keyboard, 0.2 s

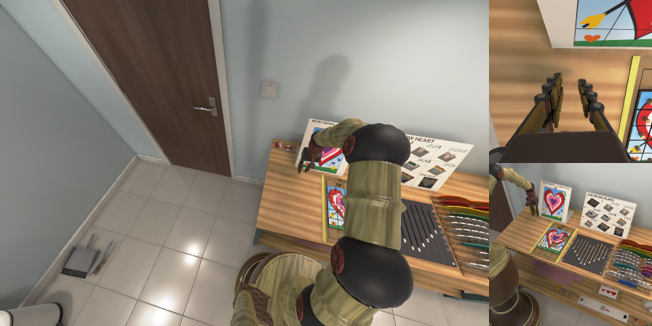R 353 835 517, 2 100 3, 98 -1 -20, 27. Base. Camera 905, 0 83 56, 100 0 0

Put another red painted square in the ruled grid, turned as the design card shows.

> a39 w34
